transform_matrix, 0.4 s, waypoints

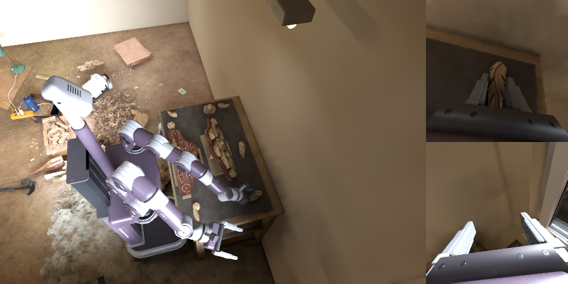R 413 -466 1196, 82 -39 -41, -47 -87 -11, 94. L 639 -170 839, 79 5 -61, 7 -100 0, 37. Base. Camera 252 -675 2302, 15 52 -84, 97 -25 1
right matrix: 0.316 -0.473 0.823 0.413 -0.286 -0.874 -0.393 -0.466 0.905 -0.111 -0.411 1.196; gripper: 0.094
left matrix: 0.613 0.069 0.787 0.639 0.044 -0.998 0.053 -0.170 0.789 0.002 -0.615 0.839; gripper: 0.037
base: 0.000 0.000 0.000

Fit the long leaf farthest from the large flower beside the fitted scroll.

right matrix: 0.315 -0.471 0.824 0.413 -0.284 -0.875 -0.392 -0.466 0.906 -0.111 -0.409 1.197
left matrix: 0.613 0.070 0.787 0.639 0.054 -0.997 0.046 -0.170 0.788 0.014 -0.615 0.889; gripper: 0.027
